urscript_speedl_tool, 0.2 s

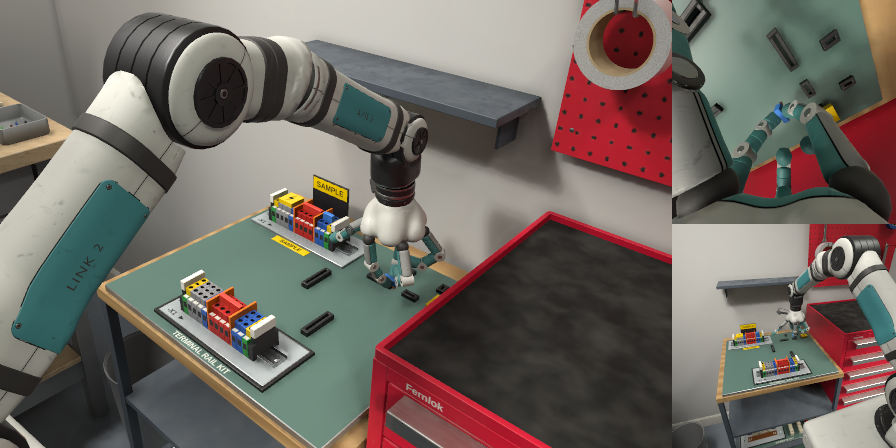R 108 577 824, 5 100 5, 74 0 -67, 103, tips 0 -125 122, 9 -2 147, 16 22 108, -16 22 108, -11 -3 149. Base. Camera 650, 1 50 86, 100 -3 0

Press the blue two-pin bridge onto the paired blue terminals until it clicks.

speedl(in_tool([-0.238, -0.096, -0.059, 0.00, 0.00, 0.00]), a=5)
rq_move(88)
set_thumb([0.000, 0.000, 0.000])
set_index([0.000, 0.000, 0.000])
set_middle([0.000, 0.000, 0.000])
set_ring([0.000, 0.000, 0.000])
set_little([0.000, 0.000, 0.000])
set_base([0.000, 0.000, 0.00])
